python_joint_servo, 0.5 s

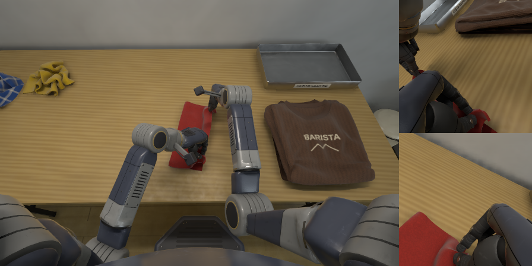R joints -43 27 39 79 -9 -60 10, 578 -44 865, 4 25 -97, 100 -5 3, 0, tips 16 31 124, 18 46 124, 7 45 63, -10 43 56, -22 42 51. L joints -34 0 13 107 25 -75 -16, 369 -5 866, -16 -19 -97, -75 67 -1, 0, tips 17 -38 124, 16 -54 126, 6 -45 63, -10 -43 56, -22 -41 51. Torso joints 639. Base. Head 0 60. Camera 99 0 1483, 50 0 -87, 0 -100 0
right.servo_j([-0.751, 0.478, 0.689, 1.384, -0.158, -1.054, 0.172])
right.gripper.move(0.000)
right.move_thumb(0.016, 0.031, 0.124)
right.move_index(0.018, 0.046, 0.124)
right.move_middle(0.007, 0.045, 0.063)
right.move_ring(-0.010, 0.043, 0.056)
right.move_little(-0.022, 0.042, 0.051)
left.servo_j([-0.589, -0.006, 0.233, 1.864, 0.430, -1.310, -0.287])
left.gripper.move(0.000)
left.move_thumb(0.017, -0.038, 0.124)
left.move_index(0.016, -0.054, 0.126)
left.move_middle(0.006, -0.045, 0.063)
left.move_ring(-0.010, -0.043, 0.056)
left.move_little(-0.022, -0.041, 0.051)
torso.move(0.639)
base.move(0.000, 0.000, 0.000)
head.move(0.000, 1.050)

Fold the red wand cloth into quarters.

right.servo_j([-0.810, 0.581, 0.668, 1.345, -0.274, -1.095, 0.264])
right.move_thumb(0.021, 0.070, 0.105)
right.move_index(0.026, 0.011, 0.100)
right.move_little(-0.021, 0.041, 0.051)
left.servo_j([-0.494, 0.020, 0.317, 1.945, 0.501, -1.484, -0.394])
left.move_thumb(0.020, -0.073, 0.104)
left.move_index(0.024, -0.017, 0.102)
left.move_little(-0.021, -0.041, 0.051)
torso.move(0.640)
head.move(-0.001, 1.051)
